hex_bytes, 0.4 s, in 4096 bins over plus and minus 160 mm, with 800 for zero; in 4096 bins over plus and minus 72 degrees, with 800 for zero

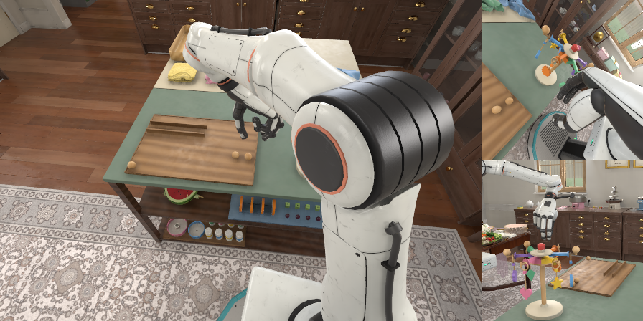R 42 518 510, -5 99 -12, 99 6 13, 41, tips 21 35 176, 34 98 178, 9 97 178, -14 57 93, -30 55 84. Base. Camera 1587, 0 79 62, 100 0 0

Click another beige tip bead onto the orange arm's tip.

9F1369A8182179B551B38800800800800800800800800800800800800800800800800800800
